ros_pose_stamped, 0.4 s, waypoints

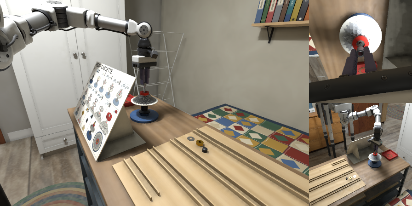R 747 63 189, 0 0 -100, -99 -13 0, 16. Base. Camera 345 -548 377, 56 74 -38, 80 -60 3
pose: {position: {x: 0.7469, y: 0.0628, z: 0.1892}, orientation: {x: 0.752, y: -0.659, z: 0.001, w: 0.002}}
gripper: {position: 0.0157}
base: {forward: 0.0000, left: 0.0000, turn_left: 0.000}

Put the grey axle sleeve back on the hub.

pose: {position: {x: 0.7469, y: 0.0628, z: 0.1794}, orientation: {x: 0.752, y: -0.659, z: 0.001, w: 0.002}}
gripper: {position: 0.0000}
base: {forward: -0.0001, left: 0.0001, turn_left: 0.000}
